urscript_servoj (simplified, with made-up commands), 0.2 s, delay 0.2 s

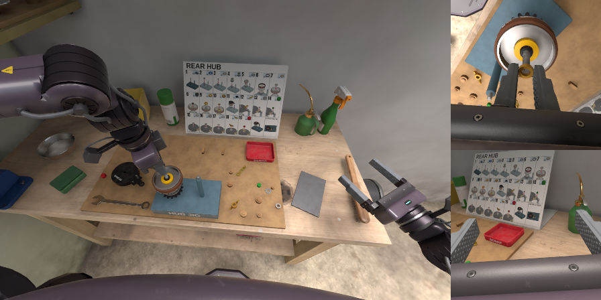R joints 38 106 -100 124 53 23 -109, 414 -333 214, 86 51 0, 51 -86 0, 110. L joints 130 60 -119 130 -74 17 103, 390 200 212, 8 -12 -99, 84 54 0, 16. Torso joints 798. Base. Camera 130 5 623, 63 5 -78, 8 -100 0
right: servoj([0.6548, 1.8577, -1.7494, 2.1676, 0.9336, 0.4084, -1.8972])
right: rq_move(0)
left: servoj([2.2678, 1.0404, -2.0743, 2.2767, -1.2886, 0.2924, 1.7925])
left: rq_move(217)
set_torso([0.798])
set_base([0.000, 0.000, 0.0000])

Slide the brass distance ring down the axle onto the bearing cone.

left: servoj([2.2302, 1.0421, -2.0908, 2.2761, -1.2644, 0.2473, 1.7863])
left: rq_move(235)
set_base([0.000, 0.000, -0.0001])
